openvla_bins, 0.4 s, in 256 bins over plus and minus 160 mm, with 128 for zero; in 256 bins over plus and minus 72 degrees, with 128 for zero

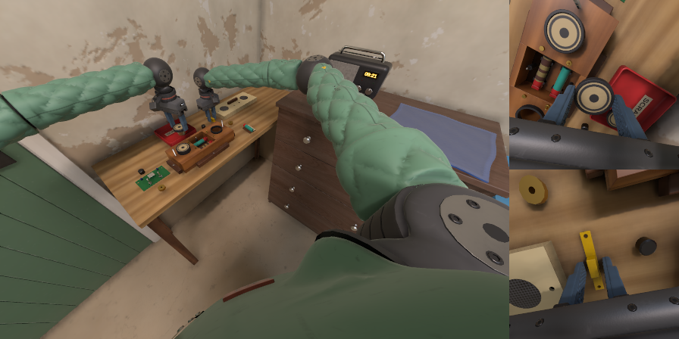R -237 -285 940, 0 65 76, -63 58 -51, 26. L -323 -187 725, 0 66 75, -92 -29 25, 55. Base. Head -28 49. Camera 545, 0 -65 -76

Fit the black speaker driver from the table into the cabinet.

128 128 128 128 128 128 60 198 104 139 128 128 128 104 128 128 128 128 128
